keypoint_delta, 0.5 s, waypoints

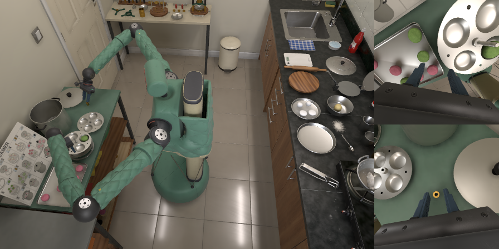R -802 1439 1334, -29 86 -41, -82 0 57, 34. L -763 1371 812, 0 100 0, 72 0 69, 58. Base. Camera 2274, -2 80 60, 100 2 0

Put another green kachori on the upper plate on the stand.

R500500500500500500500500500 L470550460503500496497500504 B500500500
